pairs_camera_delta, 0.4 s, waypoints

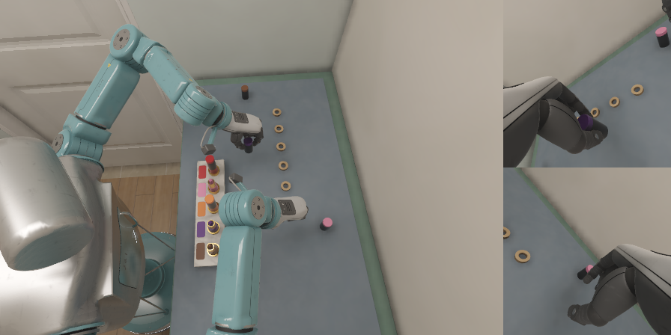R 87 125 688, 2 44 90, 97 -21 8, 26, tips 15 19 124, 15 75 126, 6 44 74. L -8 -64 759, 3 44 90, -95 29 -10, 9, tips 15 -30 124, 15 -63 125, 7 -44 63. Base. Camera 799, -3 -44 -90

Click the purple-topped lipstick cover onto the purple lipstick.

R: position x=+115 y=+9 z=+28 rotation rx=+0.2 ry=+0.4 rz=-0.2 thumb thumb_x=+0 thumb_y=+0 thumb_z=+0 index index_x=-1 index_y=+0 index_z=+0 middle middle_x=+0 middle_y=+0 middle_z=+0 | L: position x=-66 y=+119 z=-68 rotation rx=-0.1 ry=+0.8 rz=+2.8 grip=-9 thumb thumb_x=+1 thumb_y=-15 thumb_z=-4 index index_x=+2 index_y=+14 index_z=-4 middle middle_x=+0 middle_y=+0 middle_z=+0 | base forward=+0 left=+0 turn_left=+0.0
